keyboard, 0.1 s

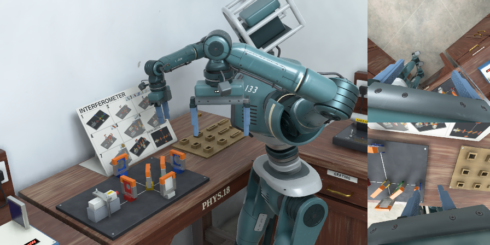R -129 765 1908, 11 99 -5, 39 1 92, 42. L 58 495 1134, 0 100 -1, -99 0 14, 110. Base. Camera 1824, -2 38 92, 100 7 0

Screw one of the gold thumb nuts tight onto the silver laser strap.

R> d11 w18 e7 l1
